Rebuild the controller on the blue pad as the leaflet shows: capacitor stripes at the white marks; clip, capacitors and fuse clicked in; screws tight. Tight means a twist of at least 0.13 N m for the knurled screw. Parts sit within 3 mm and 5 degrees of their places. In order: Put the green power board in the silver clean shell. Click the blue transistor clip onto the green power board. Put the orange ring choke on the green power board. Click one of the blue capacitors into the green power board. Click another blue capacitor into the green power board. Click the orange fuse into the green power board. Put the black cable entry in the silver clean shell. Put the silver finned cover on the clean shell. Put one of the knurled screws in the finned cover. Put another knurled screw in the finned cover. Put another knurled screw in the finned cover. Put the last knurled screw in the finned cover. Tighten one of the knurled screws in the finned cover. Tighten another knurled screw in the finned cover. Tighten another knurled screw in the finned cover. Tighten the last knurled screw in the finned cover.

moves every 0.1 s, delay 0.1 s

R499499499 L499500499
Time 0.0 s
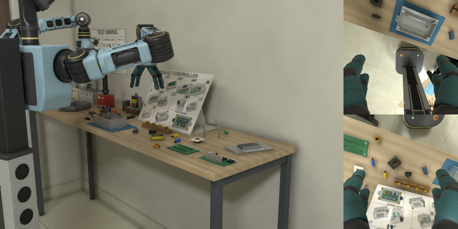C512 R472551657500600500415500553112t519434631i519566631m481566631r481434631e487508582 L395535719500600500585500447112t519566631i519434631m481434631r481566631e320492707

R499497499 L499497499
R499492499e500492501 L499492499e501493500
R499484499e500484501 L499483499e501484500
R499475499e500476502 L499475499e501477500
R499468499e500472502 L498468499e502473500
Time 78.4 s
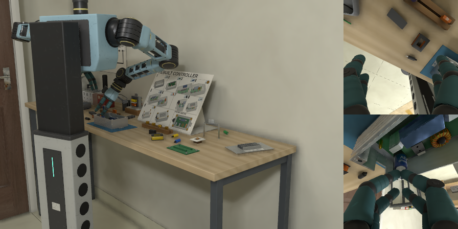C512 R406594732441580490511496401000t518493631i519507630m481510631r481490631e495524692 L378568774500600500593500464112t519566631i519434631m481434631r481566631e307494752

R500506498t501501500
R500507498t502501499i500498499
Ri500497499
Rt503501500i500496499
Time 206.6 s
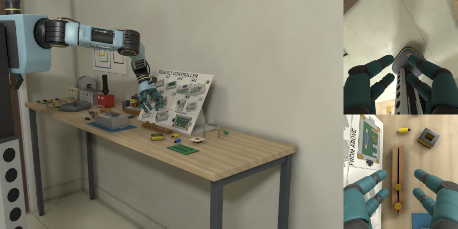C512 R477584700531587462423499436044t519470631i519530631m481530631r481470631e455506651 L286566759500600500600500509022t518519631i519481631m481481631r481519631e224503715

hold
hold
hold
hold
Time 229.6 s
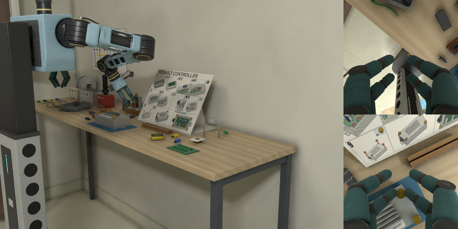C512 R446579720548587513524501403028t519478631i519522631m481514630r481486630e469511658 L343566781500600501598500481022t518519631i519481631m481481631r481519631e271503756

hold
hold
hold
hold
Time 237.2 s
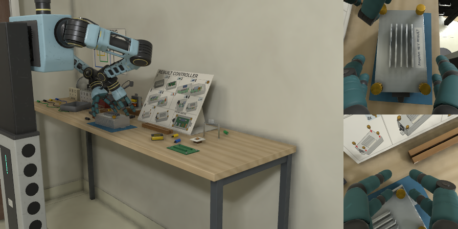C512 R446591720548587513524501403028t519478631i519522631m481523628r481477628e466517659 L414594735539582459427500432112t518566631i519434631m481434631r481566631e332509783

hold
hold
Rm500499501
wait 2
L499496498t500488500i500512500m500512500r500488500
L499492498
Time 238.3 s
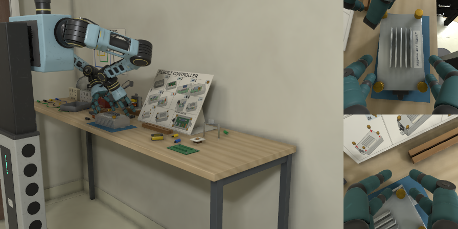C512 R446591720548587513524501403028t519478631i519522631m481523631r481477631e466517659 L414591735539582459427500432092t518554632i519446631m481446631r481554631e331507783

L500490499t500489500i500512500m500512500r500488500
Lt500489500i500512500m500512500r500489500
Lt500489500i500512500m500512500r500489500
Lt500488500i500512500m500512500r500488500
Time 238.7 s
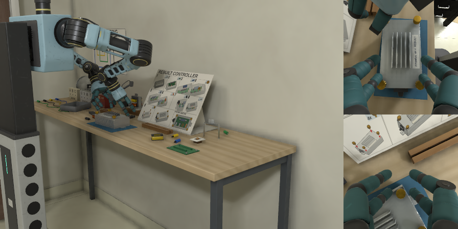C512 R446591720548587513524501403028t519478631i519522631m481523631r481477631e466517659 L414587735539582459427500431061t518538631i519461631m481461631r481539631e330505783

Lt500488500i500512500m500512500r500488500
Lt500487500i500512500m500512500r500488500
Lt500488500i500512500m500512500r500487500
Lt500494500i500505500m500506500r500494500
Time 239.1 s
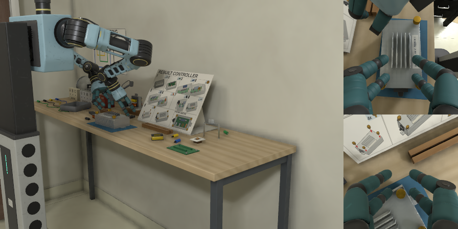C512 R446591720548587513524501403028t519478631i519522631m481523631r481477631e466517659 L414586735539582459427500432037t518526632i519473631m481473631r481528631e330505783

Lt500496500i500506500m500506500r500494500
Lt500494498i500507498m500508498r500492498
Lt500499500i500503500m500503500r500497500
Lr500499500
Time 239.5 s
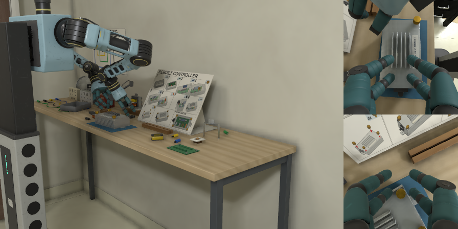C512 R446591720548587513524501403028t519478631i519522631m481523631r481477631e466517659 L414586735539582459427500432017t518516631i519483631m481483631r481517631e330505783

hold
Lt500501500
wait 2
L499501499
L499504499e503499500
L499508499500500499500
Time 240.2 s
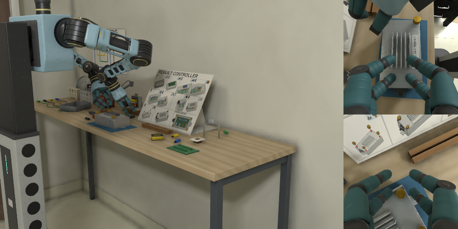C512 R446591720548587513524501403028t519478631i519522631m481523631r481477631e466517659 L414586735539582459427500432017t518516631i519484631m481484631r481516631e330506783

L499511498
L499513498
L499513499
L499512499
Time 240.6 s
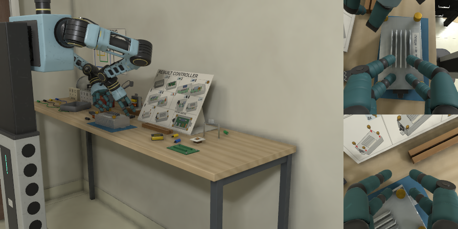C512 R446591720548587513524501403028t519478631i519522631m481523631r481477631e466517659 L414590735540582458427500432017t518516631i519484631m481484631r481516631e331506783

L499509499
L499508499
L499509499
hold
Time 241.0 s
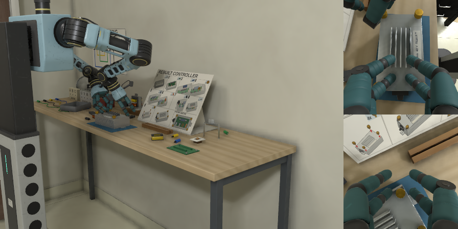C512 R446591720548587513524501403028t519478631i519522631m481523631r481477631e466517659 L414592735540582459427501431017t518516631i519484631m481484631r481516631e331508783

hold
R500499501
R500498501
hold
Lr500501502
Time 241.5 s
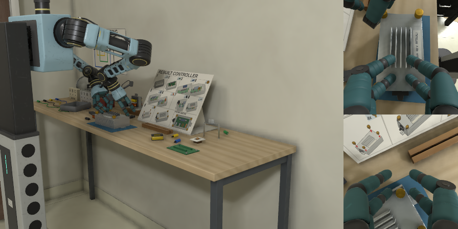C512 R446591720548587513524501403028t519478631i519522631m481523631r481477631e466517659 L414592735540582459427501431017t518516631i519484631m481484631r481516630e331508783

R500499500
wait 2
Lm500500501r500501502
hold
R501500501
Lm500500501
Lr500502502
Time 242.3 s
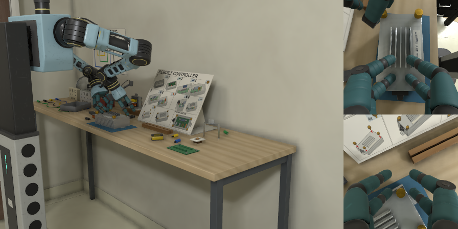C512 R446591720548587513524501403028t519478631i519522631m481523631r481477631e466517659 L414592735540582459427501432017t518516631i519484631m481484631r481516631e331508783

hold
hold
Rm500490500r500509501
Rm500483494r500517494 Lr500502503
Rm500483494r500517494
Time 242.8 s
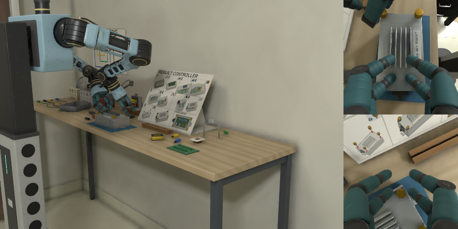C512 R446591720548587513524501403028t519478631i519522631m481519631r481481631e466517659 L414592735540582459427501432017t518516631i519484631m481484631r481516631e331508783

Rm500483493r500517493
Rm500483493r500517493 Lm500500501
Rr500516492 Lr500503502
hold
hold
Rm500483492 Lr500503502
hold
Lr500504502
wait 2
R499499499500512500500 Lm500499500
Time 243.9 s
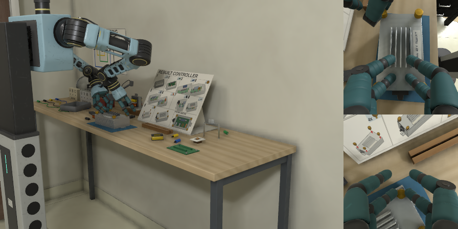C512 R446591720548587513524501403028t519478631i519522631m481515630r481487629e466517659 L414592735539582459427501432017t518516631i519484631m481484632r481516631e331508783

R499499498500526500500 L499510499m500499500
R499500497500545500500
R499500496500559500500 Lr500504502
R497500496500569500500e476518523
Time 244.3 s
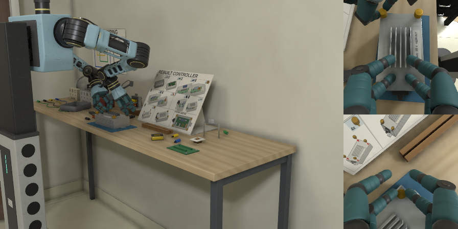C512 R446591719550587497492501400028t519478631i519522631m481515630r481487629e464519662 L414592735539582459427501432017t518516631i519484631m481484631r481515631e331508783

R496500495500573500500e480504525 Lr500505502
R495500496500575500500e485493524 Lm500501500
R494499498500575500500e489494517
R494499500500576500500e493502507
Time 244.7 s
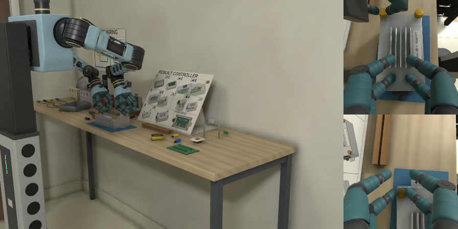C512 R445591716531587461421501439028t519478631i519522631m481515630r481487628e457522670 L414592735539582459427501432017t518516631i519484631m481484631r481516631e332508783

R494499501500576500500e498509497 Lm500500501
R494499502500576500500e503512488
R494500503500575501500e509513479
R495500504500576501500e514513470 Lr500505503
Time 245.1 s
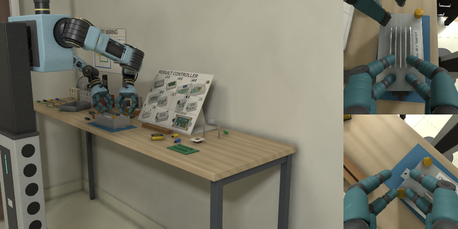C512 R442591716491587451402501520028t519478631i519522631m481515630r481487629e456524670 L414592735540582459427501431017t518516631i519484631m481484631r481516631e331508783

R496500506500576501500
R498500506500576500500
R499500507500576501500
R501500507500576501500
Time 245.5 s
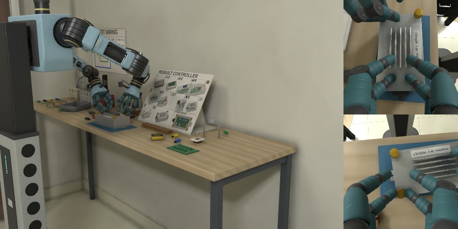C512 R439591718457587476452501587028t519478631i519522631m481514630r481486629e460529659 L414592735540582459427501431017t518516631i519484631m481484631r481515631e331508783

R503500506500576501500
R504500506500576501500 Lr500506503
R505500505500576501500
R506500504501576501500
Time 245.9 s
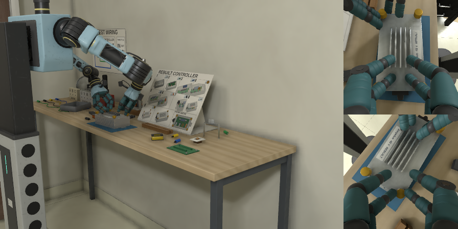C512 R439591721452587512525501597028t519478631i519522631m481514629r481486629e464533639 L414592735540582459427501431017t518516631i519484631m481484631r481515631e331508783

R507500502501575501500
R507500501501575501500
R507500500501573501500 Lm500499501
R506499499502563501500 Lr500507503
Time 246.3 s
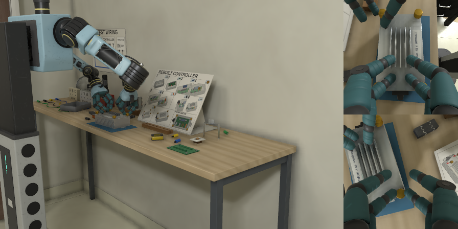C512 R441591723478587543590501544028t519478631i519522631m481514629r481486629e462536624 L414592735540582459427501431017t518516631i519484631m481484631r481515631e332508783

R505499498502550500500
R503499498502532500500
hold
hold
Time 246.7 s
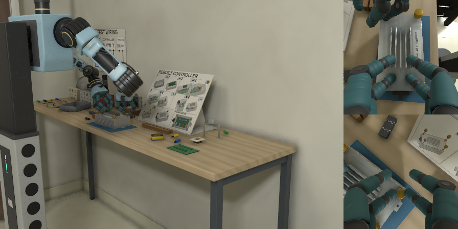C512 R443591723508586550598501482028t519478631i519522631m481514629r481486629e456543621 L414592735540582459427501432017t518516631i519484631m481485631r481516631e332508783

hold
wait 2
Rm500510499r500490499
Rm500508498r500492498 Lm500498501
hold
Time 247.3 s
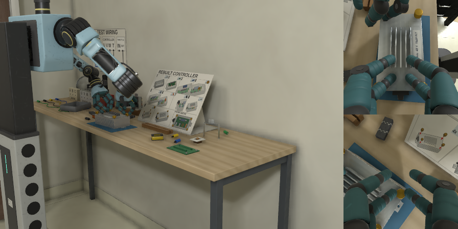C512 R443591723509586550598501479028t519478631i519522631m481514629r481486629e455544621 L414592735540582459427501432017t518516631i519484631m481485631r481516631e332508783

Rm500507500r500493500
Rm500503502r500497503
Rm500501503r500500503
Rr500501503
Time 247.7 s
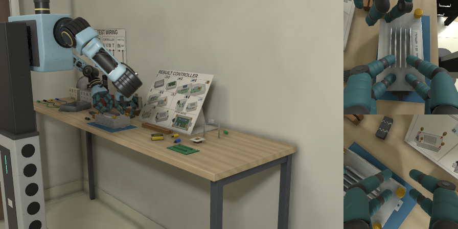C512 R443591723509586550598501479028t519478631i519522631m481523628r481476628e455544621 L414592735540582459427501432017t518516631i519484631m481484631r481516631e332508783

Lm500498500
Lr500508503
hold
Lm500498501
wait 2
R499500500499489499500
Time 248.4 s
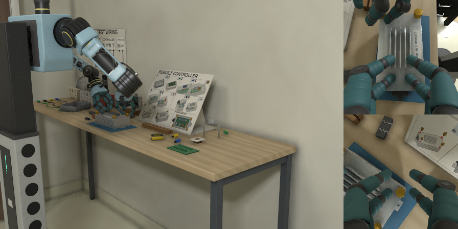C512 R443591723509586550598501479028t519478631i519522631m481523631r481477631e455544621 L414592735539582459427500432017t518516631i519484631m481484631r481515631e332508783

R498499500499476499500 Lr500509504
R496499500499457499500
R496498500500442500500
R496498499500432501500
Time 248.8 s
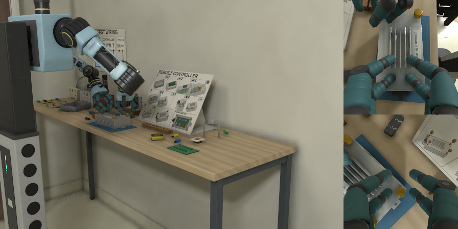C512 R443591723502587550600500495028t519478631i519522631m481523631r481477631e458540621 L414592735539582459427501432017t518516631i519484631m481484631r481515631e332508783

R497497499501428501500 Lr500510504
R497498498501427502500
R496498497501426502500
R497498496501426502500
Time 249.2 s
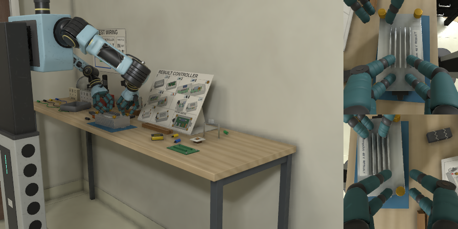C512 R441591722469588537576500565028t519478631i519522631m481523631r481477631e464534627 L414592735539582459427500432017t518516631i519484631m481484631r481515631e332508783

R497498495500425502500
R499498495500425501500 Lr500511504
R500498495499425500500
R501498496499426500500e485483560
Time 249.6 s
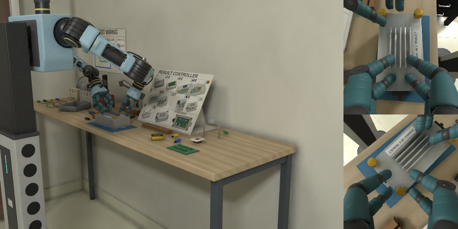C512 R439591719450587496491499600028t519478631i519522631m481523631r481477631e463532646 L414592735539582459427500432017t518516631i519484631m481484631r481515631e332508783

R502498496499426500500e483482555
R504499497499426499500e482483547 Lm500498502
R505499497499426499500e483484538
R506499499499426499500 Lr500511504
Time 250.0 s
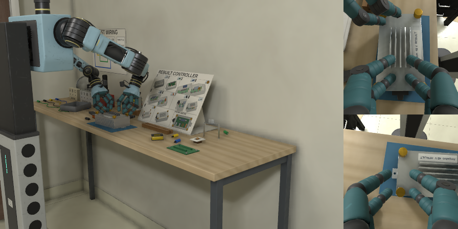C512 R440591717470587461419499559028t519478631i519522631m481523631r481477631e459527664 L414592735539582458427500432017t518516631i519484631m481484631r481515631e332508783

R506499499499425499500
R506499501500425499500
R505499501500425499500 Lm500497501r500511503
R504499503500426499500e509483500
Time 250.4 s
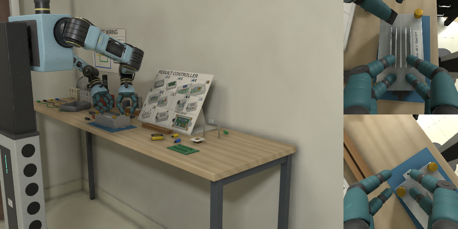C512 R443591716510587452402499478028t519478631i519522631m481523631r481477631e456523671 L414592735540582459427501432017t518516631i519484631m481485631r481516631e332508783

R504500504500427499500e514480495
R503501504499427499500e517478491
R502502504499429499500
R501502503499439500500 Lm500496501
